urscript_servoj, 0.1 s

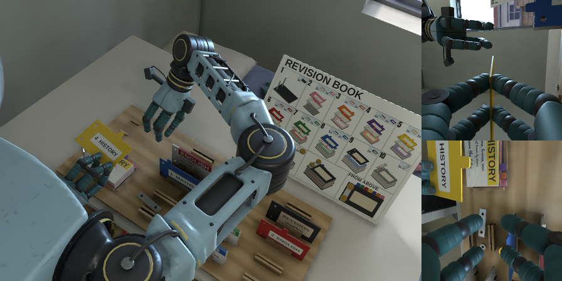R joints 93 21 -93 79 116 -90 65, 452 -28 182, -33 19 -92, 93 -10 -36, 16, tips 19 -16 131, 19 17 130, -19 17 131, -19 -17 131. L joints 28 37 -109 118 -89 -93 100, 333 52 126, 94 -21 28, 29 2 -96, 0, tips 18 5 130, 19 -7 131, -19 -6 131, -19 6 130. Torso joints 671. Base. Camera -67 -373 897, 60 24 -77, 47 -88 9
servoj([1.6291, 0.3736, -1.6311, 1.3748, 2.0219, -1.5685, 1.1310]) # right
rq_move(218) # right
set_thumb([0.019, -0.016, 0.131]) # right
set_index([0.019, 0.017, 0.130]) # right
set_middle([-0.019, 0.017, 0.131]) # right
set_ring([-0.019, -0.017, 0.131]) # right
servoj([0.4954, 0.6501, -1.9031, 2.0577, -1.5602, -1.6216, 1.7411]) # left
rq_move(255) # left
set_thumb([0.018, 0.005, 0.130]) # left
set_index([0.019, -0.007, 0.131]) # left
set_middle([-0.019, -0.006, 0.131]) # left
set_ring([-0.019, 0.006, 0.130]) # left
set_torso([0.671])
set_base([0.000, 0.000, 0.0000])

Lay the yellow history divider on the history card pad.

servoj([1.6602, 0.4206, -1.6853, 1.4589, 1.8680, -1.5103, 1.1283]) # right
rq_move(216) # right
set_index([0.019, 0.017, 0.131]) # right
servoj([0.4487, 0.6406, -1.8260, 2.1333, -1.3757, -1.6336, 1.6937]) # left
set_thumb([0.018, -0.016, 0.117]) # left
set_index([0.019, 0.027, 0.106]) # left
set_middle([-0.019, 0.029, 0.105]) # left
set_ring([-0.019, -0.026, 0.107]) # left
set_base([0.000, 0.000, -0.0001])
